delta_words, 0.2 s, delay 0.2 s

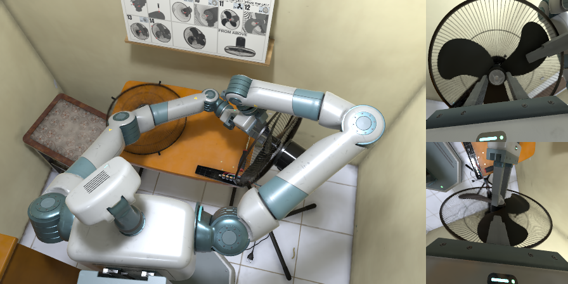R 145 1162 596, 37 93 -5, 63 -22 74, 0. L 148 1270 625, 77 2 -64, -37 -81 -46, 54. Base. Camera 2259, -3 90 44, 100 3 0

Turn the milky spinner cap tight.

R right 0 tipaway 0 L up 1 tipnear 20 ccw 1 tipleft 17 B500500500
